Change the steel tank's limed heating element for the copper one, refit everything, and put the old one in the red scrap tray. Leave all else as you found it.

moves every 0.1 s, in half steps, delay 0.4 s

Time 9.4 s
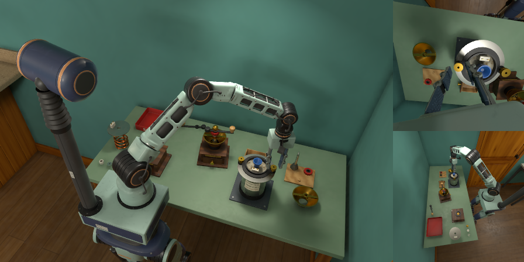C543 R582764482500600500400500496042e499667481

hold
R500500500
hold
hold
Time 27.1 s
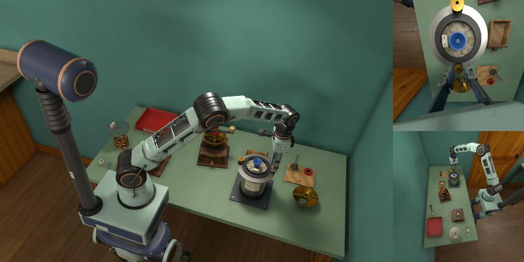C543 R583765482500600499510501599024e508664449

R500500497500592500500
R499500498498606501500
R500500500498610501500
R500500500497610500500
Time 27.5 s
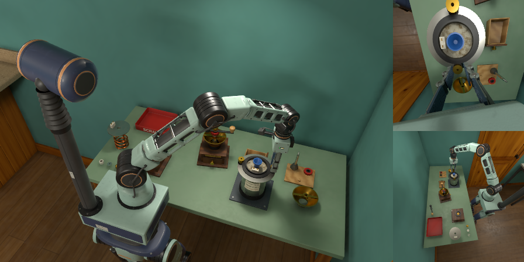C543 R582766482500600500525500597035e507664451

R499500498497610500500
R500500500498610501500
R500500500500608500500
R500500500500608500500
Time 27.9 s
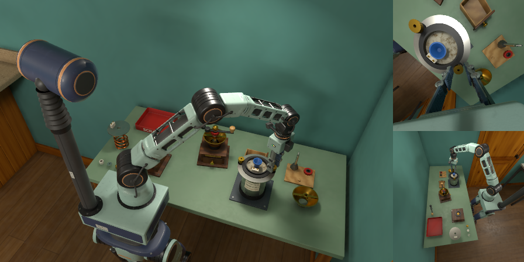C543 R582766482500600500586500551035e506663456

R500500500497608500500
R502500499498610501500
R500500500498608501500
R500500497498608501500
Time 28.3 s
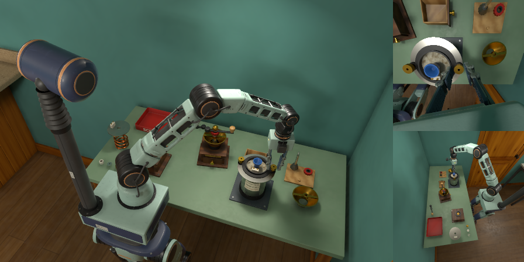C543 R582766482500600500598500481035e504663460

R500500500497608500500
R501500502497610500500
R500500500499608498500
R500500500500608500500
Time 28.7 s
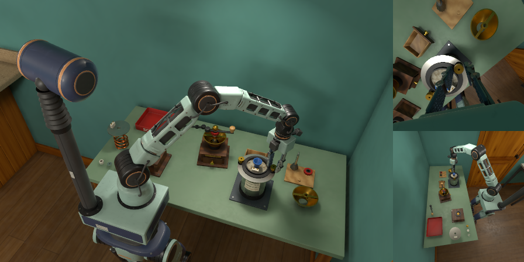C543 R582766482500600500554500416035e503663466

R500500500500608500500
R500500500498608501500
R500500500498608501500
R502500499499610498500
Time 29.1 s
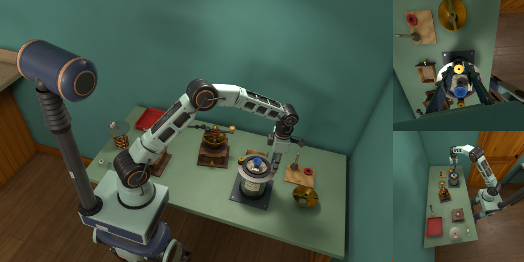C543 R582766482500600500476500403035e501665472

R500500500499610498500
R500500500498608501500
R500502500498608501500
R502500499499608498500
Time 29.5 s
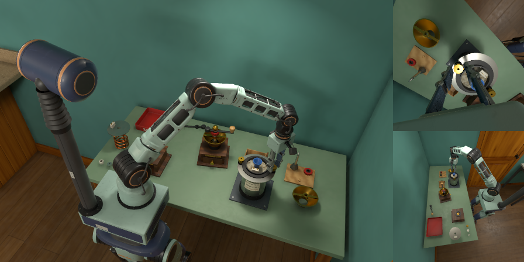C543 R582765482499600500413500451035e500667477

R498500501499604498483
R500498500500576500500
R502500499500536500500
R500500500500474500500
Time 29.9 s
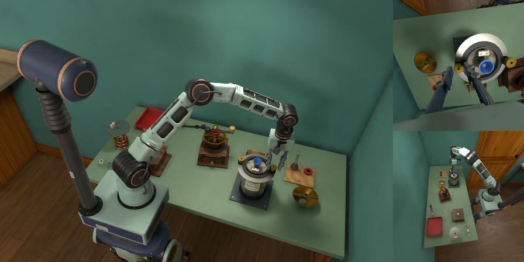C543 R583766482500600500405500530035e499670483

R500500500500424500500
R500500500500402500500
R500500500500398500500
R500500500500398500500e505490482
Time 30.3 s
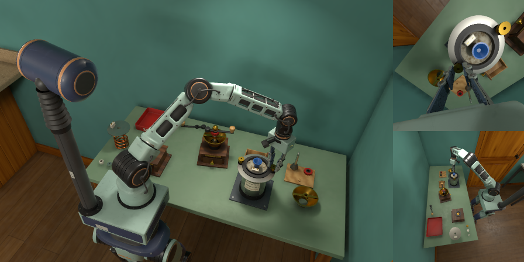C543 R582765482500600501434500575025e498672486

R500500500501398502500
R500500500501398502500
R502500499503398500500
R502500499503398500500
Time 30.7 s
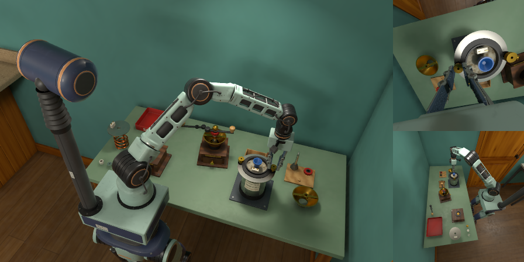C543 R582765482500600500401500511024e499668481

R502502499501400502500
R500502500500398500500
R500502500503398500500
R501502502501400502500
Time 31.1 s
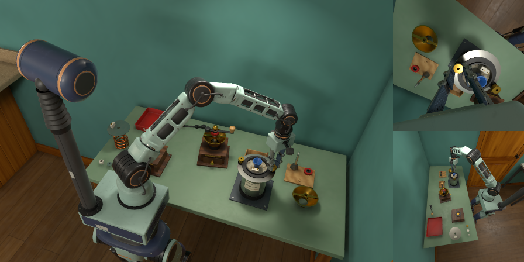C543 R582765482500600500415500447024e500667477

R501502502501398502500
R501502502503398500500
R501502502503398500500
R501502502503400500500
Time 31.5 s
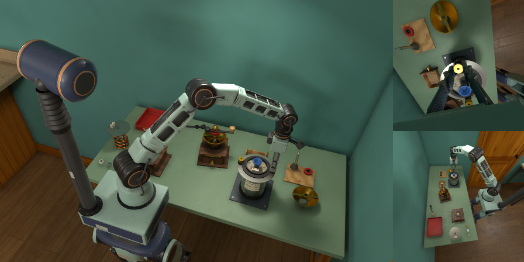C543 R582765482500600500475500403024e501665472

R501502502503398500500
R501502504503398500500
R500502503503404500500
R500498503503440500500
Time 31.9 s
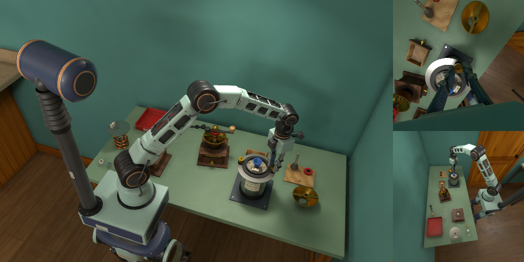C543 R582765482500600499557499418024e503663465

R500496503
hold
hold
hold
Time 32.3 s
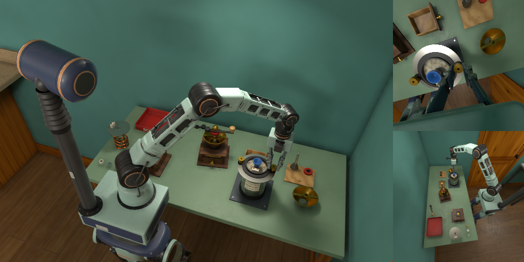C543 R582765481500600500597500474024e504663461

R500484503
R500470503
R503460498500506500500
R509462489500514500500
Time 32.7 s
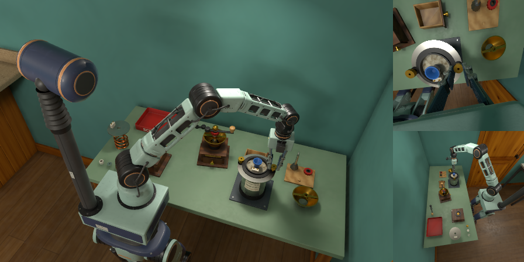C543 R582765481500600500597500478024e504663460

R526474460500526500500
R540490432500534500500
R544514417501540502500
R539530414500542500500
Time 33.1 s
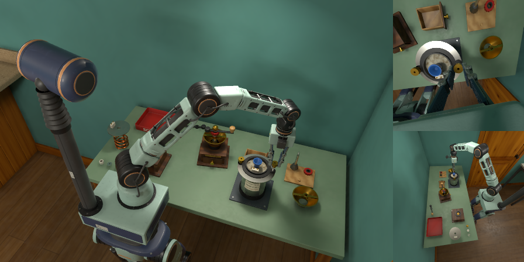C543 R583758481500600500597500475024e503661460

R531540412499544498500
R520550415499544498500
R510564424500544500500
R504576436500544500500
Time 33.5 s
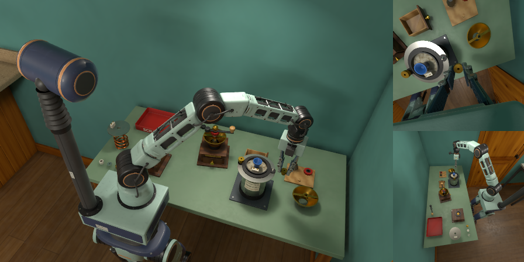C543 R592759464499600500585501447024e508666455

R502586447497542500500
R501592460497542500500
R499598471499544498500
R499598478499544498500
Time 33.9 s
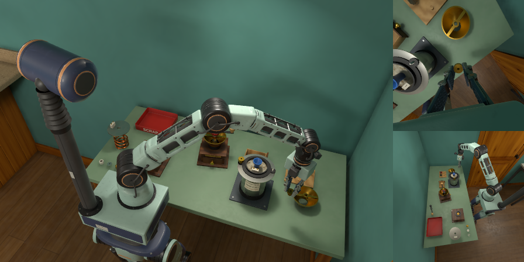C543 R595773448500600501563501422024e514672450

R500594486500540500500
R498584494500534500500
R498566497499524498500
R500544500499514498500
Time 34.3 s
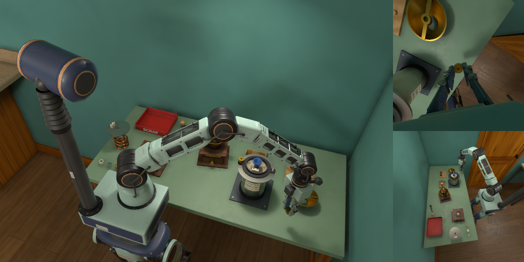C543 R595791441500600500538500407024e518678449

R500526500
R500518500
hold
hold
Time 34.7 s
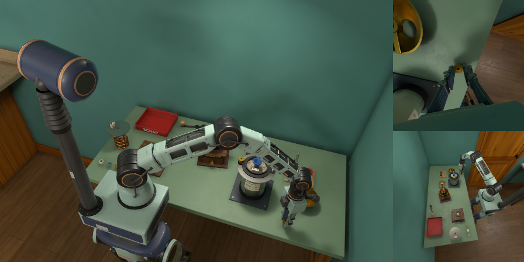C543 R595809440500600500515500401024e523690450

R500500500
hold
hold
hold
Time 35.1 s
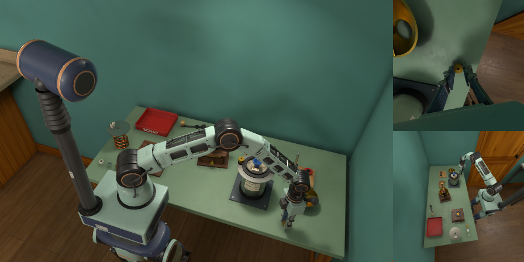C543 R595810440500600500515500401024e524691450

R500502500500500500517
hold
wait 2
R500498500
R500480500500502500500
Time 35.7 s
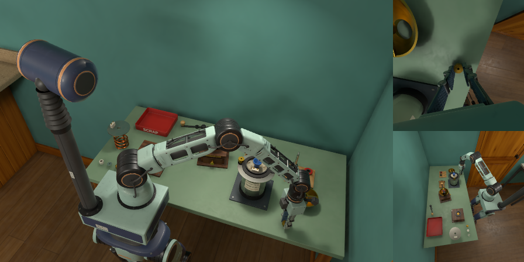C543 R595810440500600500515500401028e524691450

R498454501500504500500
R497426502500512500500
R498404504500520500500
R494394509500524500500
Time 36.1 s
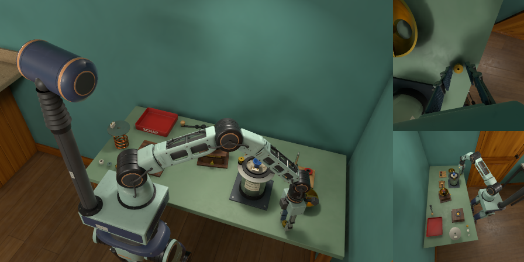C543 R595810440500600500515500401042e524691450

R489392515500526503500
R482398523500526503500
R478398528500524500500
R468406537500524500500
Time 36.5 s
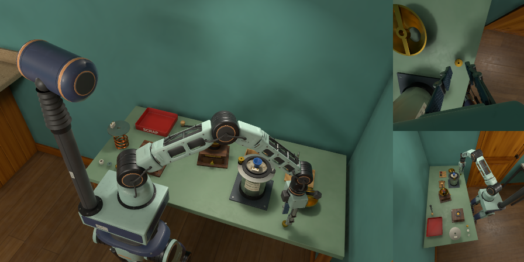C543 R595796440500600500507500400042e520682451

R460412548500526503500
R451426559500526503500
R444440566498524501500
R437454574498524501500
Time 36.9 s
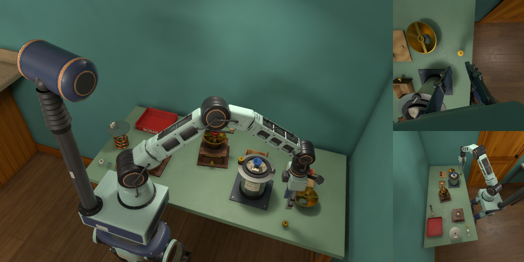C543 R590770446501600500485500401042e508666456

R433470579501524502500
R433482582501526502500
R431490583498526501500
R430496584498524501500
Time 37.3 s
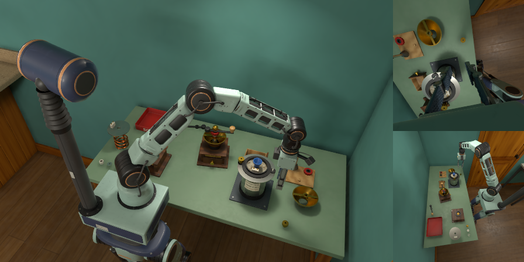C543 R580757457501600500469500405042e498657461

R430502581501524502500
R432514577501524502500
R439530570498524501500
R459542549498518501500
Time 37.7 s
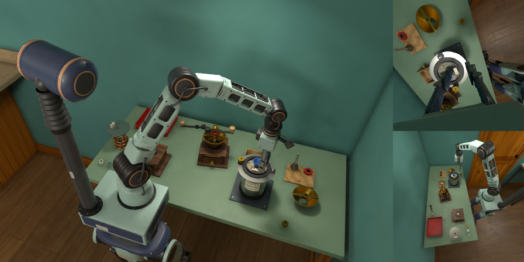C543 R564752477501600500449500414042e482648469

R480548524501512502500
R495548506
R500542500
R500526500
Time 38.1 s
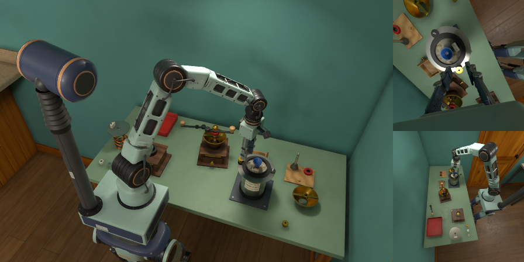C543 R550756493500600499435500424042e475647474

hold
hold
R500498500500500500474
R500500500
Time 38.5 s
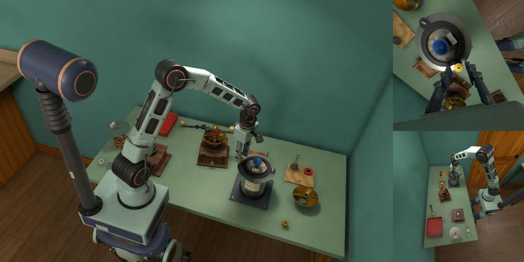C543 R549765494499600500432500426042e477649476

hold
hold
hold
hold
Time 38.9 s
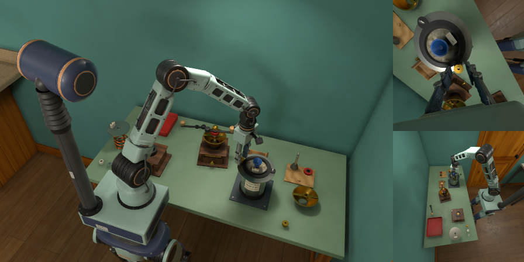C543 R549766494500600500432500426036e477649477

hold
R501500502500494500500
R501500502500488500500
R501500502500488500500
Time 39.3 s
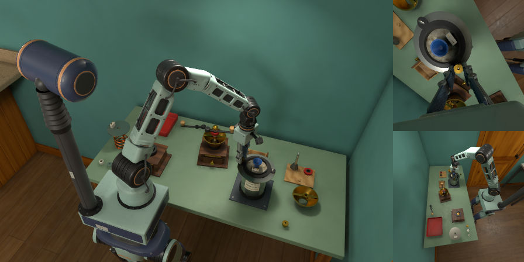C543 R549766494499600500432500426024e477649477

hold
hold
R500500500502482499500
R500500500502462499500
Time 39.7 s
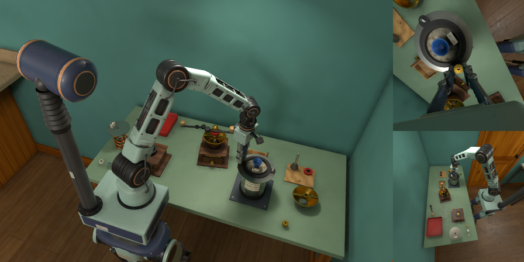C543 R549766494499600500436500423024e478649476

R501500502500430500500
R501500502500402500500
R501500502503390500500
R501500502503388500504
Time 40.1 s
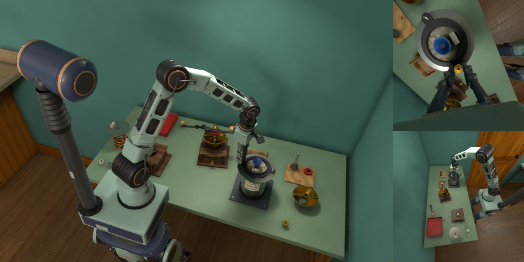C543 R548766494500600500447500415024e478649475

R500500503503388500500
R500500503503390500500
R500500503503388500500
R500502503503388500500
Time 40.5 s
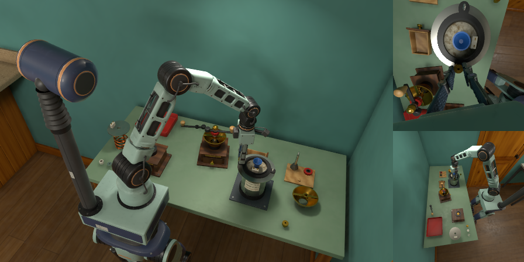C543 R549766494500600500522500402024e480648470

R500502503501388502500
R500502503501390502500
R500502503502390503500
R500502503504388502500
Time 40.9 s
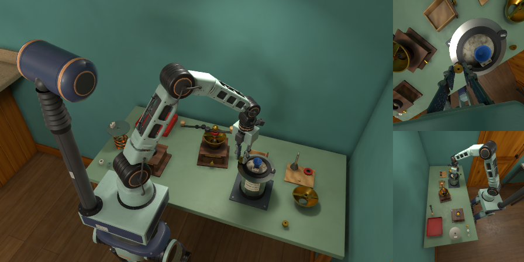C543 R549766494501600500581499441024e482647466

R498502504504388502500
R498502504501390502500
R498502504501388502500
R498502504503388500500
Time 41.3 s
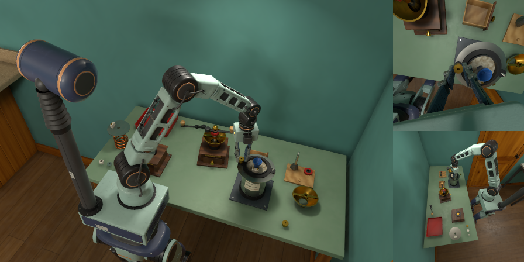C543 R549766494500600500595500530024e485647460

R498502504503388500500
R498502504504396502500
R498502504502434503500
hold
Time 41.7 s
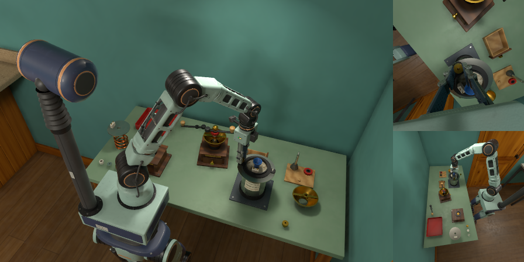C543 R549766494500600499551500586024e487648456

hold
hold
R500500500500500500500
hold
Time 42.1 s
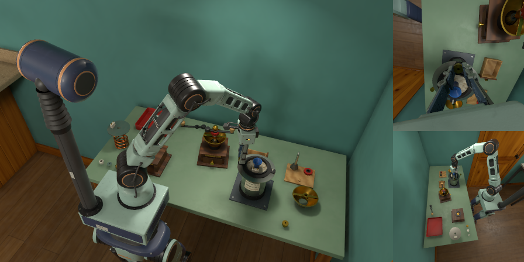C543 R549766494500600499493501600024e489648452

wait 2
R498500501502512499510
R497502502502530499500
R497502502500562500500
R500500500498592501500
R502500499498604501500
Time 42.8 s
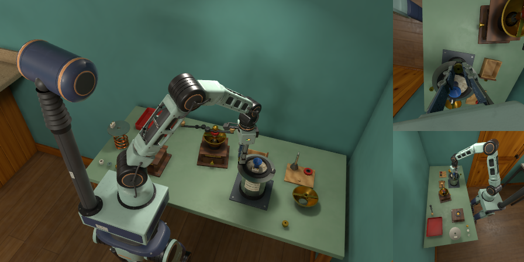C543 R549766494500600500496500600025e489648452

R500500500498608501500
R500500500498608501500
R500500500497610500500
R502500499499608498500
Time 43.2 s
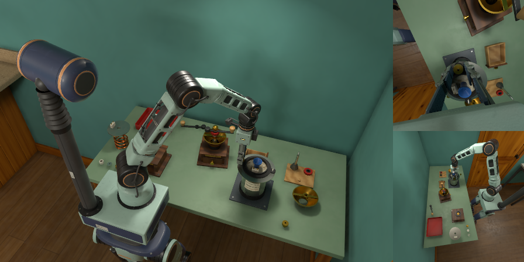C543 R549766494500600500545500589035e488648455

R500500500499608498500
R499500498498608501500
R500500500498608501500
R500500500498608501500
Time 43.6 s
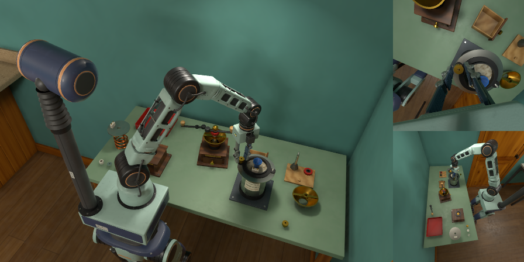C543 R549766495500600500596500529035e485647460

R500500500497608500500
R500500500499608498500
R500500500499608498500
R500500500500608500500
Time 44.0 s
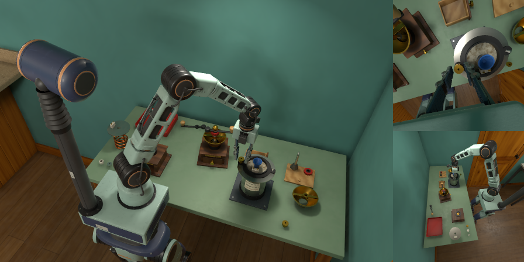C543 R549766494500600500581501442035e482647466

R500502500498608501500
R502500499498608501500
R500500500499608498500
R500500500499610498500
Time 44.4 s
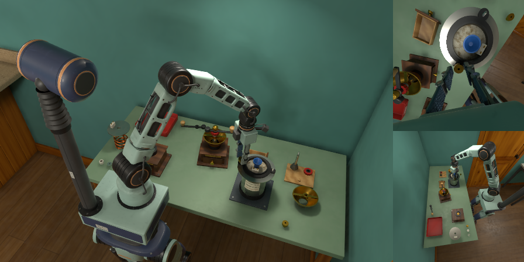C543 R548766494500600500523500403035e480648470

R500500500499610498500
R502500499500608500500
R500500500500608500500
R500500500498608501500
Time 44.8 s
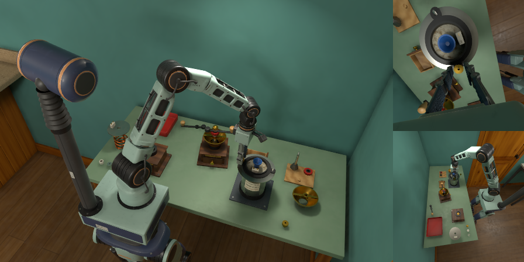C543 R548766494500600500437500422035e477649476

R500500500497610500500
R500500500499610498500
R500500500499604498483
R500498500500574500500
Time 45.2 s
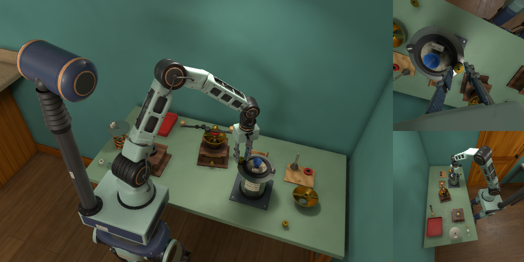C543 R549766494500600500400500492035e475651482

R500498500500534500500
R502498499500474500500
R500500500500422500500
R500500500500398500500
